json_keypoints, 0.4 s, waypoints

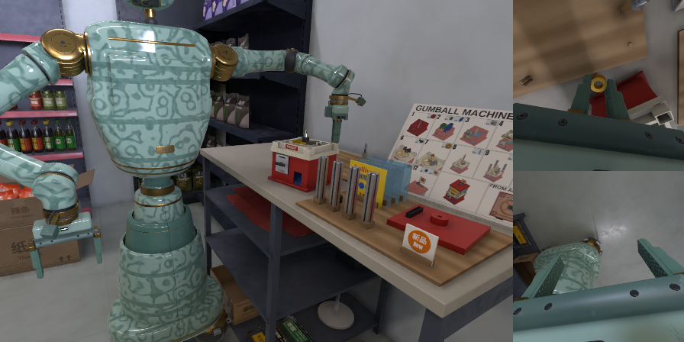R 359 -293 706, 0 0 -100, 0 -100 0, 110. L 350 563 950, 1 0 -100, 83 -56 0, 21. Base. Camera 1113 -237 1143, -82 50 -29, 52 86 3
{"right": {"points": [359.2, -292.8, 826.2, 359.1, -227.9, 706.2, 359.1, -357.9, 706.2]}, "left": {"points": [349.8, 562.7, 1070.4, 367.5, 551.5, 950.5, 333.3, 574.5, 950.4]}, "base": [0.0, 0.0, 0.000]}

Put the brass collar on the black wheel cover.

{"right": {"points": [359.3, -292.9, 826.1, 359.2, -227.9, 706.1, 359.2, -357.9, 706.1]}, "left": {"points": [371.8, 434.5, 1141.0, 380.1, 429.4, 1020.9, 362.8, 440.8, 1021.0]}}
